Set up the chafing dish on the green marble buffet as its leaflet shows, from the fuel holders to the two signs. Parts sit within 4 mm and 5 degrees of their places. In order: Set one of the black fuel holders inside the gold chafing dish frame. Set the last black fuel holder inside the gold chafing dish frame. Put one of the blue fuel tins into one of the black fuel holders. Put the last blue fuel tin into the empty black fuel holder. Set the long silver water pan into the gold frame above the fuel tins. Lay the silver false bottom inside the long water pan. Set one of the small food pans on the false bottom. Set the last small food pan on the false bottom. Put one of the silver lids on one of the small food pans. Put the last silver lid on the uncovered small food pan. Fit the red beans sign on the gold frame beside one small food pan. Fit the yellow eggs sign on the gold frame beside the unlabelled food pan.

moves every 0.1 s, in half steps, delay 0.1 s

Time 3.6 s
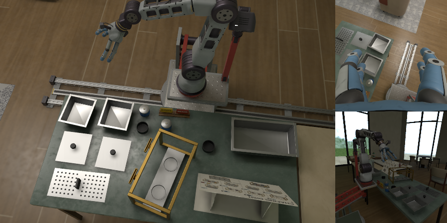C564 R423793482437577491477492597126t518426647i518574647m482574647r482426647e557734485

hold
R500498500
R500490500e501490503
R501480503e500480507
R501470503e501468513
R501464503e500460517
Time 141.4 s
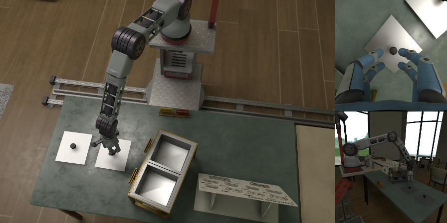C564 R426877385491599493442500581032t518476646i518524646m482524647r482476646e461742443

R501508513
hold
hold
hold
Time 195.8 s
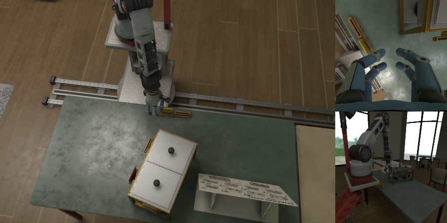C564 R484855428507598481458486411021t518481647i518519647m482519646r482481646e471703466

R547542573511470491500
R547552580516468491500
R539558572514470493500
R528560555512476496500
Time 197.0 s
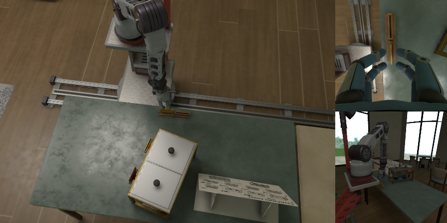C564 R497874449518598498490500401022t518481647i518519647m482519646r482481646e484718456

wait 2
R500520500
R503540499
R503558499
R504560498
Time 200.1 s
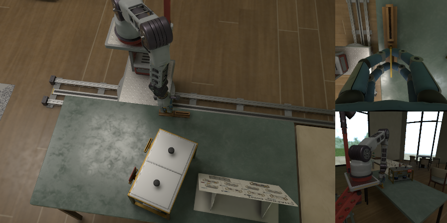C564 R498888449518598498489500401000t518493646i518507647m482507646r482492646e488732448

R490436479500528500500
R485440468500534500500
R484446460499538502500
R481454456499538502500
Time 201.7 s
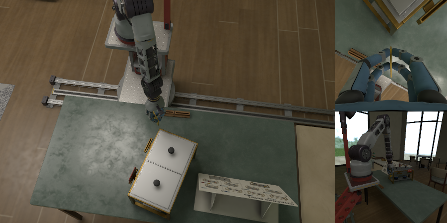C564 R483855418503598481410494456000t518493646i518507647m482507646r482492646e472706462

R492472466503538495500
R493472464502538497500
R493472464501538496500
R489472459499538497500
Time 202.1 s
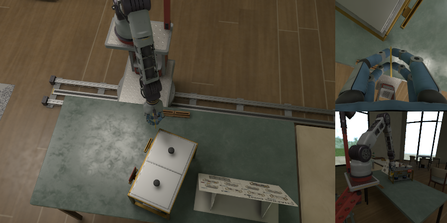C564 R482850411501598482402498482000t518493646i518507647m482507646r482492646e469704464

R486472457499540497500
R482472454501540498500
R480474451500538500500
R478476447500538500500
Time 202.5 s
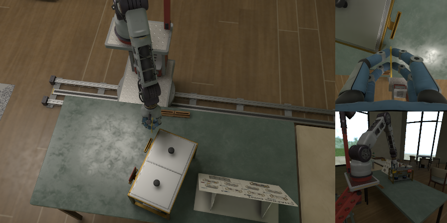C564 R478844402498598482400500510000t518493646i518507647m482507646r482492646e467703464

R476482446500536500500
R479496449500532500500
R484510460499524502500
R489520473499518502500
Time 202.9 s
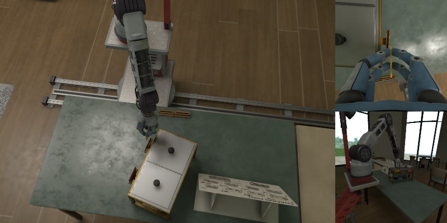C564 R474842392494598484406499533000t518493646i518507647m482507646r482492646e466705461

R493524488500512500500
R499516494
hold
R500500500
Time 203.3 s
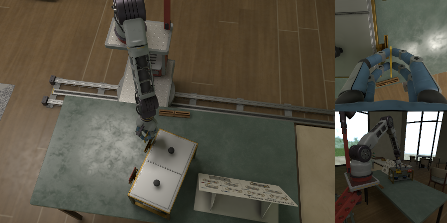C564 R473845389492598484408499540000t518493646i518507647m482507646r482492646e466709457

hold
hold
R503502495504500498500
R506502487508498496500
R508504484511498495500
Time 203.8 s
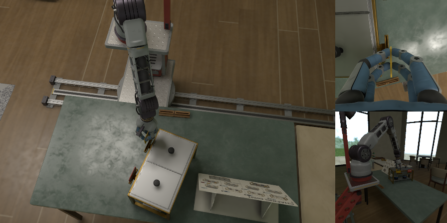C564 R473846389493599485408499540000t518493646i518507647m482507646r482492646e466710457

R507502486511498495500
R505504489511500495500
R501504488509500497500
R499506490
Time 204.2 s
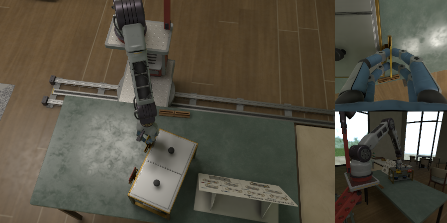C564 R474846386497600493408500539000t518493646i518507647m482507646r482492646e465713454

R498510489
R496508488
R495506487
R495508487
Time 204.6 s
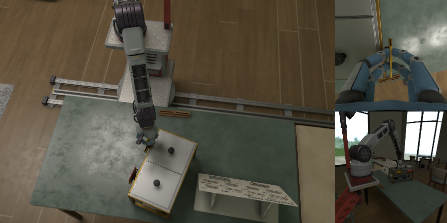C564 R474848384497600494408499539000t518493646i518507647m482506646r482492646e465716452

R496508485501500498500
R496510485
R495510487
R497502491
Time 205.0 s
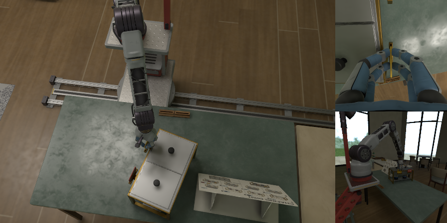C564 R473849381497600495408500539000t518493646i518507647m482506646r482492646e464718450

hold
hold
hold
R498498496
R496498492
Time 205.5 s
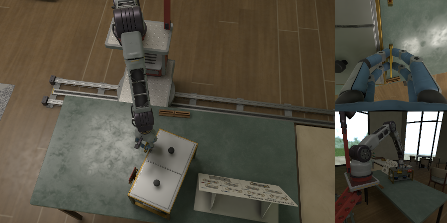C564 R473849380497600495408500539000t518493646i518507647m482506646r482492646e464719449

R496500495497500501500
R500502500493500503500
R502502504487500505500
R503506507483500508500
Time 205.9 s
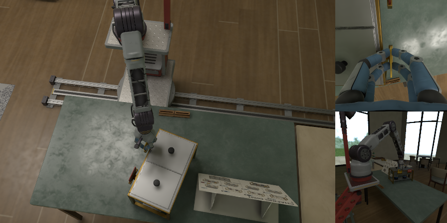C564 R472849380496600492408500539000t518493647i518507647m482506646r482492646e464719449

R503508507483500508500
R504512505487500505500
R503512502
R502510501
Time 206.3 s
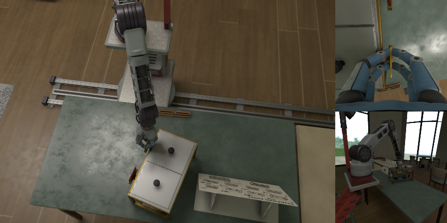C564 R473851381492598482408500539000t518493647i518507647m482506646r482492646e466716451

R500506500
hold
hold
R500504500t500508496i500487494m500489495r500511495
R500502500t500499500i500499500m500499500r500501500
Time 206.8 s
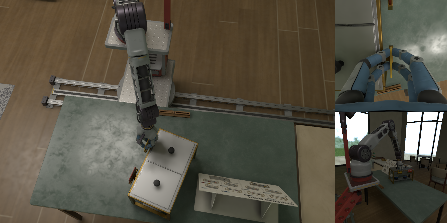C564 R473851381492598482408500539000t518493647i518507647m482506646r482492646e466716451

Ri500501500m500501500r500499500
hold
R498502499t500500499i500501500r500500499
R498500499t500499500m500501500r500499500
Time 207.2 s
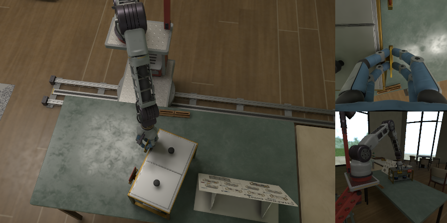C564 R473851381492598482408500539002t518491647i518509647m482508646r482490646e466716451

R500498500t500495500i500505500m500505500r500495500
Rt500494500i500506499m500506500r500494500
R500496500t500496500i500505499
R500496500t500499500i500502500m500502500r500499501
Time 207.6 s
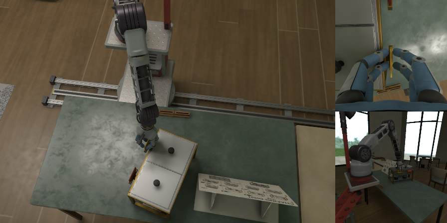C564 R473851381492598482408500539009t518487647i518512647m482512646r482487646e466716451

hold
hold
hold
hold
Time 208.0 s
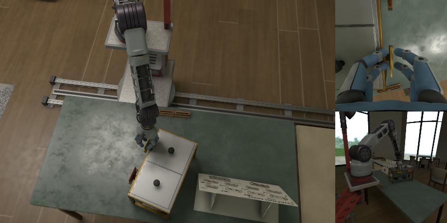C564 R473851381492598482408500539013t518486647i518514647m482514646r482485647e466716452

hold
hold
hold
R500480500
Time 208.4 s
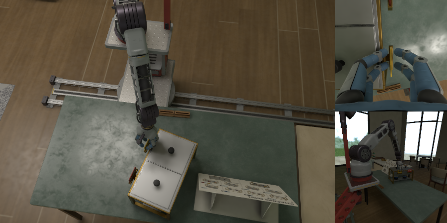C564 R473851381492598482408500539013t518486647i518514647m482514646r482486647e466716452

R499456502497500501500t500499500i500501500m500502500r500498500
R495436504491494503500t500496500i500504500m500504500r500496500
R493432510483488503500t500499500i500501500m500501500r500499500
R498442518478482497500t500496500i500504500m500504500r500496500
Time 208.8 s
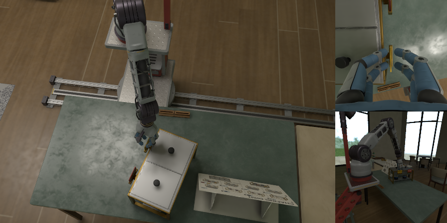C564 R472843381491597479407500537015t518484647i518515647m482516646r482484647e466711456

R504458527478476490500t500499500i500502500m500502500r500499500
R506472523476474486500t500495500i500505500m500505500r500495500
R504478512475476488500t500499500i500501500m500501500r500499500
R499482502477484492500t500496500i500504500m500504500r500496500
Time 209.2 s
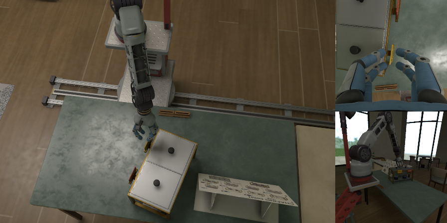C564 R473834385501593463403510522022t518481647i518519647m482519646r482481647e462701465

R486488496479490498500t500494500i500506500m500506500r500494500
R477488494482494502500t500492500i500508500m500508500r500492500
R476488493482496505500t500495500
R463486494477496509500
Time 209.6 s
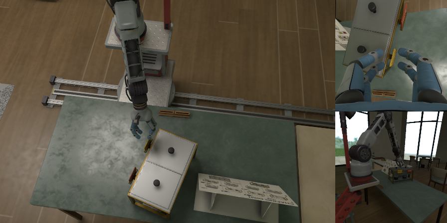C564 R471830384508586450402515511034t518474647i518525647m482525646r482475647e459698468

R438484495473498515500
R415482501472500520500
R408484508473502523500
R416486511474500517500
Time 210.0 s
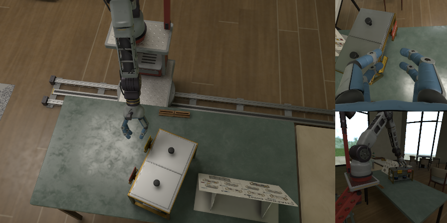C564 R460827383501577436401508508039t518472647i518528647m482528646r482472647e455696470

R430488511478496512500
R449488507484494506500
R468490505489496502500
R483494503493498500500
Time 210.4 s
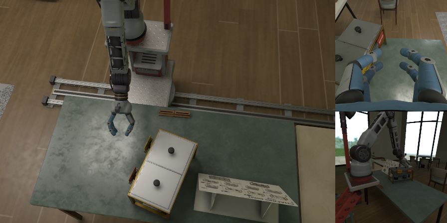C564 R445824385496566425400500505040t518472647i518528647m482528646r482472647e448696470

hold
hold
hold
hold
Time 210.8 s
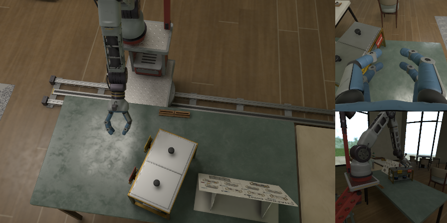C564 R443823385497564423400500504040t518472647i518528647m482528646r482472647e447696470

hold
hold
hold
hold
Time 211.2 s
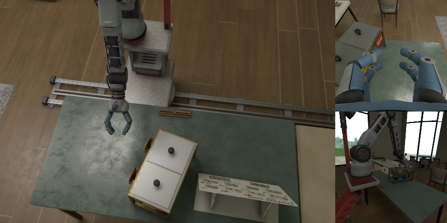C564 R443823385497564423400500504040t518472647i518528647m482528646r482472647e447696470

hold
hold
hold
hold
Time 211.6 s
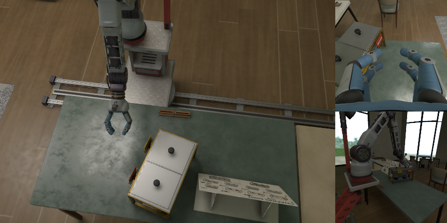C564 R443823385497564423400500504040t518472647i518528647m482528646r482472647e447696470

done
